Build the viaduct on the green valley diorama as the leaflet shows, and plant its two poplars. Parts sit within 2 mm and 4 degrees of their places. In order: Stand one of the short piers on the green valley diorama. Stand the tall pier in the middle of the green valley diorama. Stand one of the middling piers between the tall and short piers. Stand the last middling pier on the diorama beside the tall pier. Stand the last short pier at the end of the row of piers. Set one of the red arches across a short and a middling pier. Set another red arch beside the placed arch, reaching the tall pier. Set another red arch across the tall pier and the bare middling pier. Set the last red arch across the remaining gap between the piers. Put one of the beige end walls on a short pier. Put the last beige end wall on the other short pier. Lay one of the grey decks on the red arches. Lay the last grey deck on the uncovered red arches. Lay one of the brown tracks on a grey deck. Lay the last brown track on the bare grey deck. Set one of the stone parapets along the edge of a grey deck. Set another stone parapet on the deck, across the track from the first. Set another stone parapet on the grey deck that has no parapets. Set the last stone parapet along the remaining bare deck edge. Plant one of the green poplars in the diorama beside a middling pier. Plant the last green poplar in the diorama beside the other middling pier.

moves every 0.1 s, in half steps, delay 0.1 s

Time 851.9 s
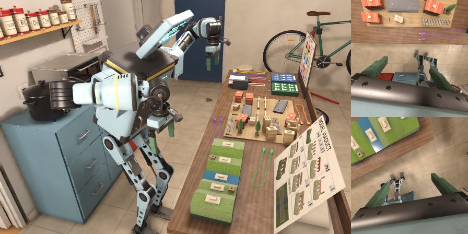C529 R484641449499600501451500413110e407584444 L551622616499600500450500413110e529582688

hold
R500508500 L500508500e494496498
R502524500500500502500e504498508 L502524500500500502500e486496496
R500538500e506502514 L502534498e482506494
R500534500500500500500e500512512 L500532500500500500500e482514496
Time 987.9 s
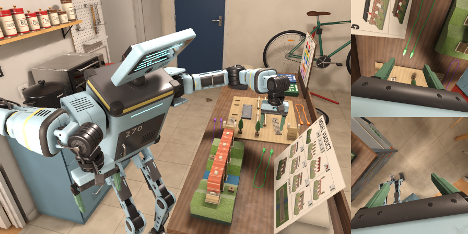C529 R439648390500600501426500433110e366584411 L610664507499600500405499533074e577622575

L585524563
L585522563e502500502
L585524563e502500496
L585522561e506502484
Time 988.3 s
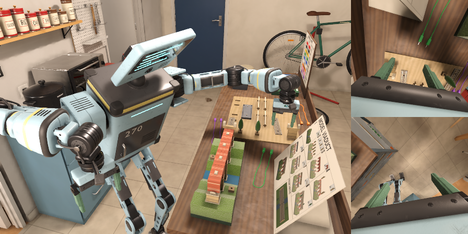C529 R439648390500600501426500433110e366584411 L629669521499600500405499532074e577623577

L578522557e508504476
L570520551502498498500e506504470
L552514538e506502472
L534508522e504500476
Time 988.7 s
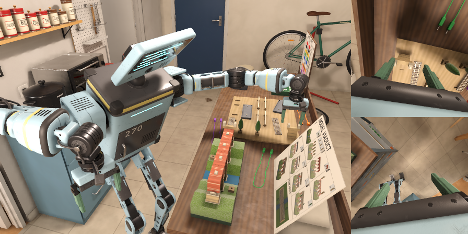C529 R439648390499600501426500433110e366584411 L644673532500600500405500531074e578624571

L518504510
L508500504
L504502502500500500500
hold
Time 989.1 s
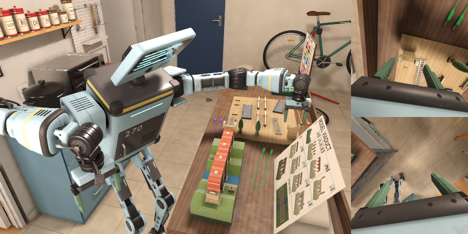C529 R439648390499600501426500433110e366584411 L646674534500600500405500531074e578624569

hold
hold
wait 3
L500508500
L500520500
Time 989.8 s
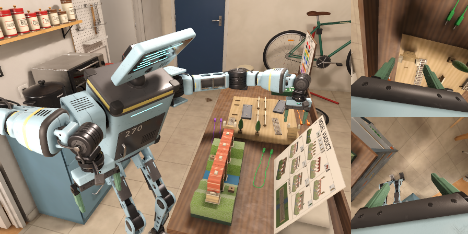C529 R439648390500600501426500433110e366584411 L647674533500600500405500531074e578624569

L500536500
L502546500
L502548500
L502540498
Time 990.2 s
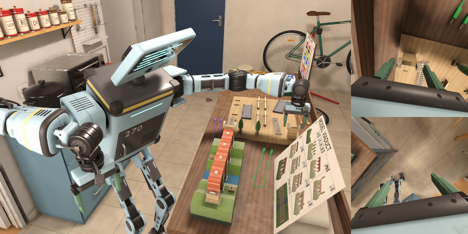C529 R439648390499600501426500433110e366584411 L647683533500600500405500531074e578628568

L500528498
L500516500
L500506500
hold
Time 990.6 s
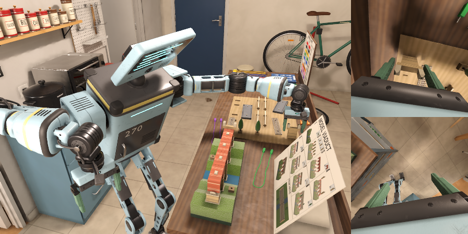C529 R439648390500600501426500433110e366584411 L647687533500600500405500531074e578629568

L500500500500500500460
L500500500500500500460
L500500500500500500460
L500500500500500500490
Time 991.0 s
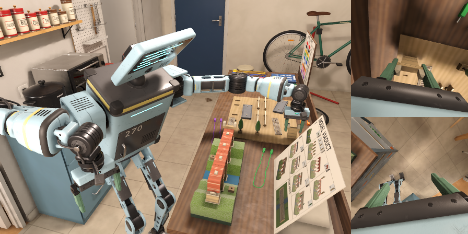C529 R439648390499600501426500433110e366584411 L647687533500600500405500531059e578629568

L500500500500500500490
L500500500500500500490
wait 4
L500488500
L498472498
L492448492
L480430480
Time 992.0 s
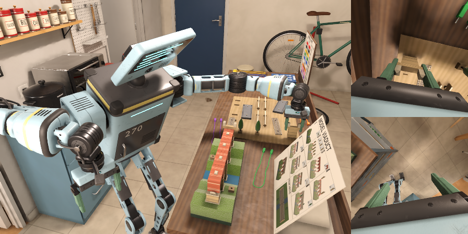C529 R439648390499600501426500433110e366584411 L646683533500600500405500531059e578627569

L462428462e498468516
L446438444
L433454435
L427466429
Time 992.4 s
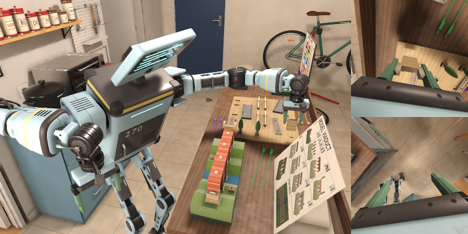C529 R439648390499600501426500433110e366584411 L637669523501600500405501531059e578622572

L425474427
L425476425e504490482
L425478423e502486478
L425478423
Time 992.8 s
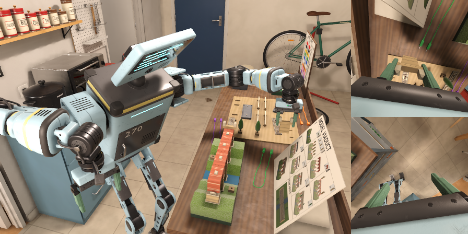C529 R439648390499600501426500433110e366584411 L621663508500600500405500531059e578620570

L425478425
L425480427500502502500
L425478425
L425478425e500482452
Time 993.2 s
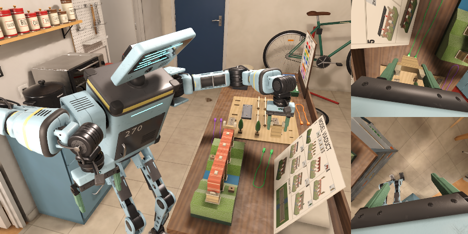C529 R439648390499600501426500433110e366584411 L605658492500600500405500532059e578619561

L425478425
L425476427
L425476425
L425478425
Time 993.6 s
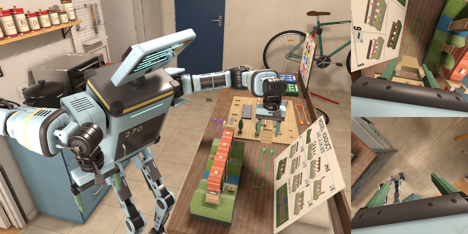C529 R439648390499600501426500433110e366584411 L589653476500600501405499532059e577615548

L425478425500502500500e485480432
L425478427e479476428
L425478427e477478428
L425476425
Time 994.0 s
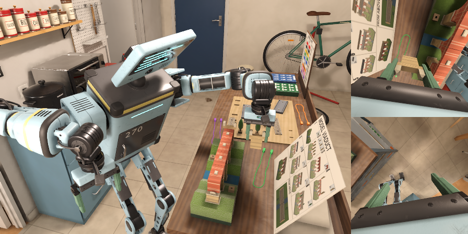C529 R439648390500600501426500433110e366584411 L572649460500600501405499533059e573611533

L427480427
L425476425
L425478427
L425478427498502500500e447476424
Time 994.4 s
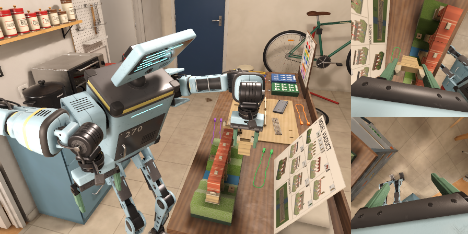C529 R439648390499600501426500433110e366585411 L556644444499600501405499533059e564608515

L425476425
L425478425
L425484427
L425490427
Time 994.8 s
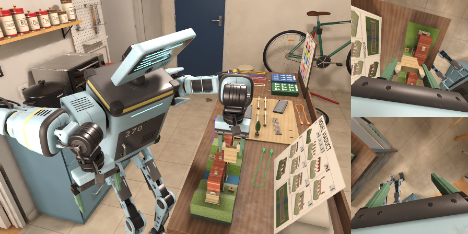C529 R439648390499600501426500433110e366584411 L540639428499600501406499533059e550604499

L429514429
L437540439
L462566460e466528470
L484576482e500534492
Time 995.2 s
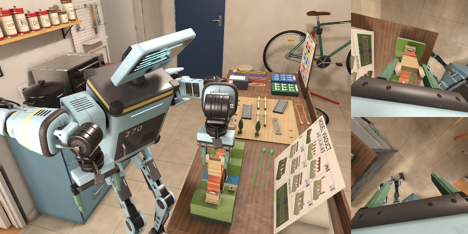C529 R439648390499600501426500433110e366584411 L525644414499600501406499533059e536607488

L498564496e514530502
L502542502
L500520502
L500512500
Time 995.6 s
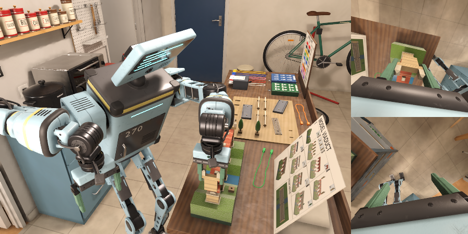C529 R439648390500600501426500433110e366584411 L525656413499600500406499533059e538612488

L500504500
L500502500
hold
hold
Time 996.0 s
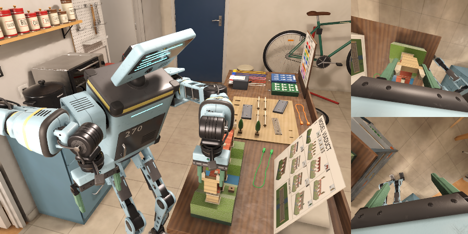C529 R439648390499600501426500433110e366584411 L524657413499600500406499533059e538613488

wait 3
L506500506
L510504510502502500500
L512508512
L508510510
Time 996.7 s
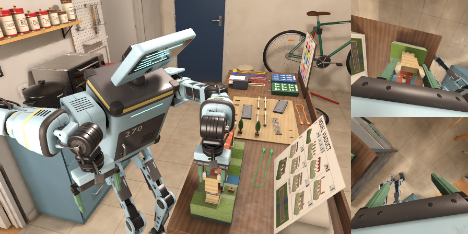C529 R439648390499600501426500433110e366584411 L526658414499600501406499534059e540613489

L506510506
L502510502
L500510502
L500512500
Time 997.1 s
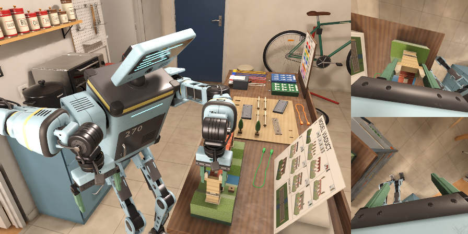C529 R439648390499600501426500433110e366584411 L527660415499600501406499534059e542614490

L500512500
L500510500
hold
hold
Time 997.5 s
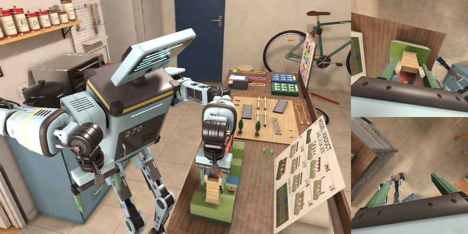C529 R439648390499600501426500433110e366584411 L527663415499600501406499534059e542616490

L500500500
hold
hold
L500502500
L500504500
hold
hold
L500500500
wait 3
L500500500500500500515
hold
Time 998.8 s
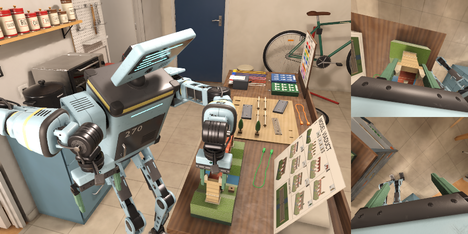C529 R439648390499600501426500433110e366584411 L527663415499600501406499534059e542616490

hold
hold
L500496500
L500486500
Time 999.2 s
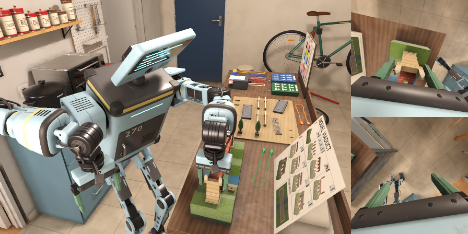C529 R439648390499600501426500433110e366584411 L527663415499600501406499534074e542616490

L500466502
L502436504
L510418520
L530416552
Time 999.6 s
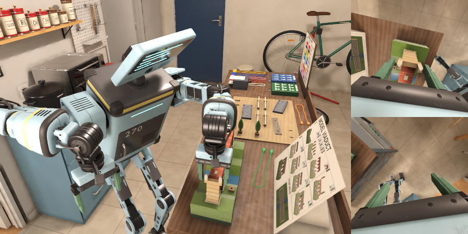C529 R439648390499600501426500433110e366584411 L527652416499600501406499534074e542610491

L553434584e573462571
L565462605e589472593
L571484617502498500500e589482609
L571496619e581492617
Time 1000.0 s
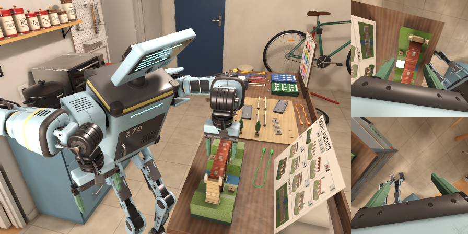C529 R439648390500600501426500433110e366584411 L539641435500600501406500534074e559603510

L571502619e571504619
L571500619e559506622
L571502619
L569504619502498502500
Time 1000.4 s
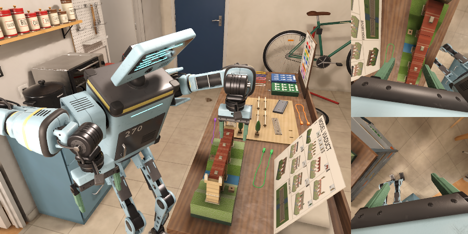C529 R439648390500600501426501433110e366585411 L554640460500600501406500533074e573605536

L567506621
L567512623e519524626
L563516623e507520622
L559520624
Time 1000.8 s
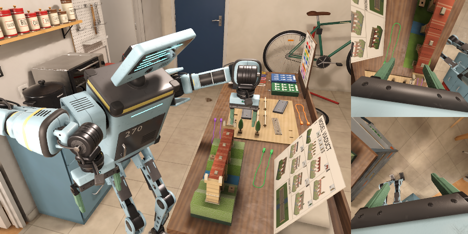C529 R439648390500600501426501433110e366584411 L569641486500600501405499532074e577610562

L555526624
L553526624
L551532624502498500500
L547536624
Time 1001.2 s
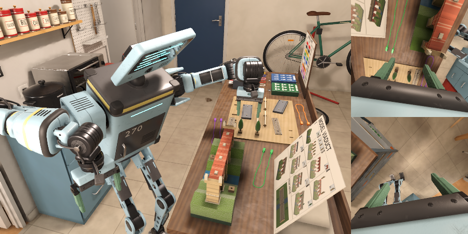C529 R439648390500600501426501433110e366584411 L581647512500600501405499532074e573618588

L543540624
L537546622
L535548622500498500500
L533552622
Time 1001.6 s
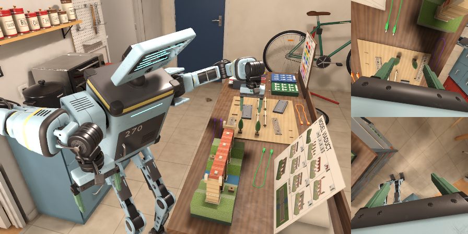C529 R439648390500600501426501433110e366584411 L590656539499600501405499532074e561624610

L531554622e431522579
L529556622e431522569
L529556622e432520559
L529556620e436514549
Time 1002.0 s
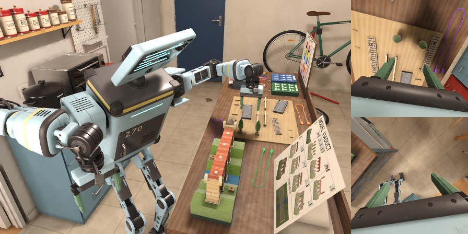C529 R439648390500600501426500433110e366584411 L597668565499600500405499531074e546629624

L529556620500498498500e444510538
L529556620e452508530
L527554616e462506522
L523548604e474504514
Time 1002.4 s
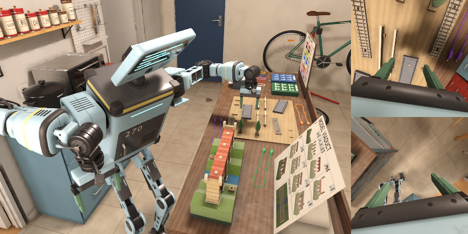C529 R439648390500600501426500433110e366584411 L603680591500600500405500530074e536630631

L519538584e486502508
L514526556e492502504
L510516534
L504510518
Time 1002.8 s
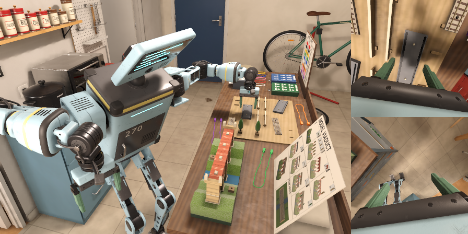C529 R439648390500600501426500433110e366584411 L607688607500600500405500530074e534631632

hold
L500500502
hold
hold
hold
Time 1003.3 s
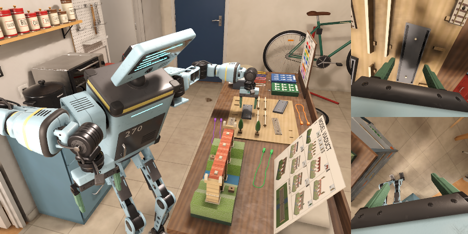C529 R439648390499600501426500433110e366584411 L607688609500600500405500530074e533631632

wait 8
L500508498
L498518498
L498528496
L498534496
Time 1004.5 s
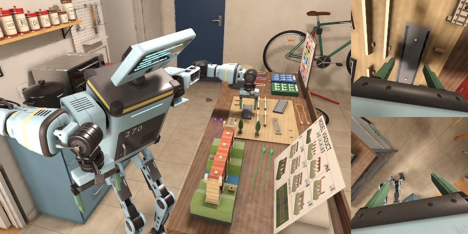C529 R439648390499600501426500433110e366584411 L607692608500600500405500530074e534631632

L498528498
L500516500
L500506500
L500502500
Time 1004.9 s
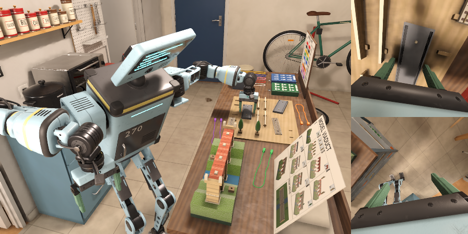C529 R439648390499600501426500433110e366584411 L607696608500600500405500530074e534631632

hold
L500500500500500500460
L500500500500500500460
L500500500500500500460
L500500500500500500460
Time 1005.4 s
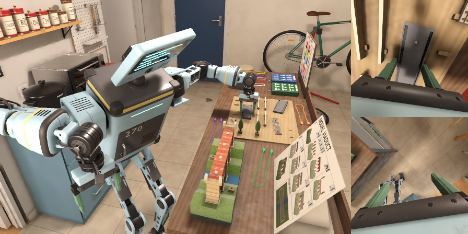C529 R439648390499600501426500433110e366584411 L607696608500600500405500530060e534631632

L500500500500500500490
L500500500500500500490
L500500500500500500490
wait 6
L500488500
L500470498
L500444488e500500500
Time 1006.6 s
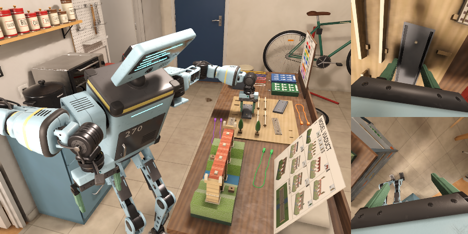C529 R439648390499600501426500433110e366584411 L607693608500600500405500530060e534631632

L496426474e504500498
L492422450e512496494
L489428428e520494490
L487438412e532494482
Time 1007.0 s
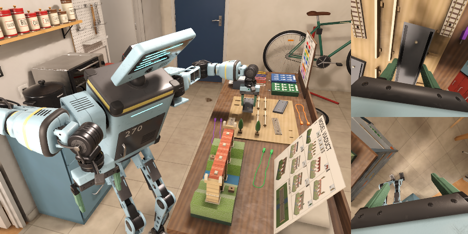C529 R439648390499600501426500433110e366584411 L605678598501600500405500530060e536630631

L485448404
L483458400
L483458398
L485460398
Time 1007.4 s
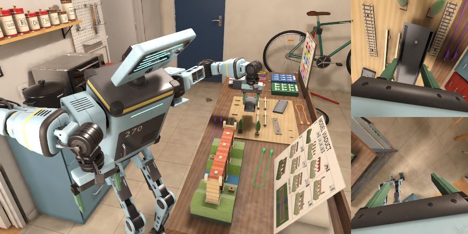C529 R439648390499600501426500433110e366584411 L601668577500600501405500530060e544628626

L485460398498502502500
L483462398
L481462398
L479464398
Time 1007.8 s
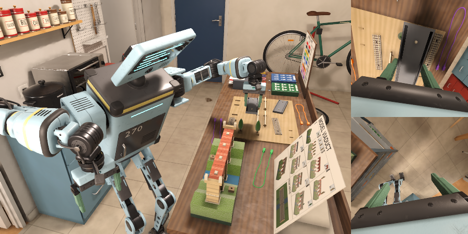C529 R439648390499600501426500433110e366584411 L598659555500600500405499531060e556626616

L479466398
L475468398
L473470398
Re500500500 L471472398500502498500e543478426
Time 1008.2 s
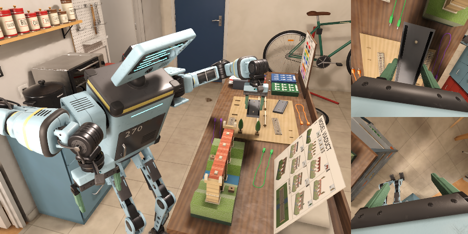C529 R439648390499600501426500433110e366584411 L592653533500600500405499531060e567623601

L469474398e537474422
L465476398e533474420
L461480398
L461482400
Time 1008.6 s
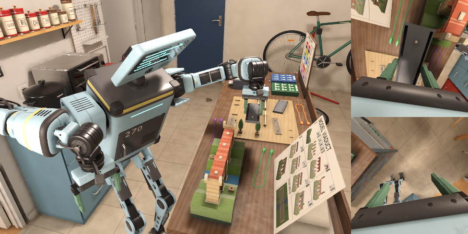C529 R439648390499600501426500433110e366584411 L585648511500600501405500532060e574617583

L459486400498502502500
L455488400
L451490402e507480408
L449494402e501478408
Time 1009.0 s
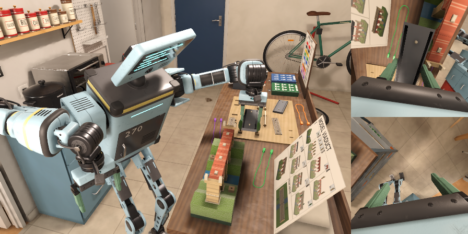C529 R439648390499600501426500433110e366584411 L575645490499600500405499532060e578614563

L449496404
L447498404
L445498404
L445498404
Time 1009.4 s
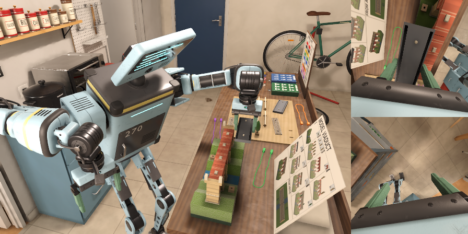C529 R439648390499600501426500433110e366584411 L564645469499600500405499532060e576611542

L445498406498502498500e473486408
L445502406e467486410
L447506406e461492410
L453520414e459500416
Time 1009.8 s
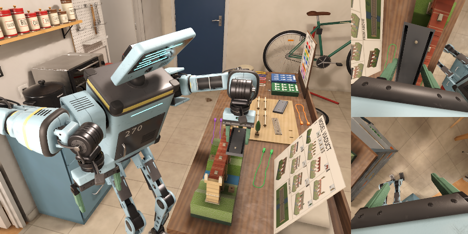C529 R439648390499600501426500433110e366584411 L552645449500600500406500533060e568609522

L459528428e463506432
L476532456e480514462
L490532482e494516484
L500522498e502512498
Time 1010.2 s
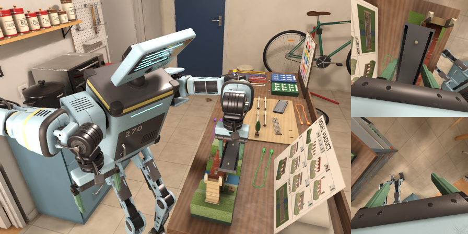C529 R439648390499600501426500433110e366584411 L546652438500600500406500533060e563611512

L500510502e502506500
L500502500e502502504
hold
hold
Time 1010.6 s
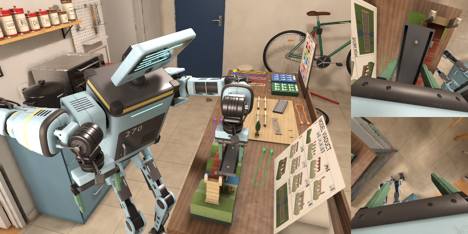C529 R439648390499600501426500433110e366584411 L546654438500600500406500533060e563612512

hold
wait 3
L494500500
L484502502
L472504502502502502500
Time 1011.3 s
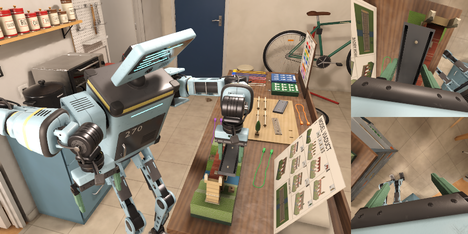C529 R439648390499600501426500433110e366584411 L544654438500600500406500533060e563612512

L462506500
L460506500
L466506500
L478506502502500502500
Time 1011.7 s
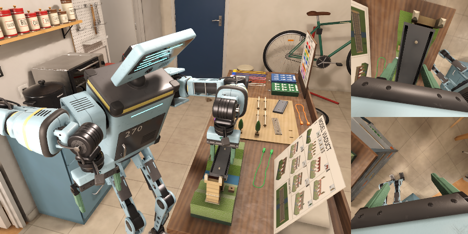C529 R439648390499600501426500433110e366584411 L536655439499600500406499534060e562613510

L486506500
L494508500
L498510500
L500510500
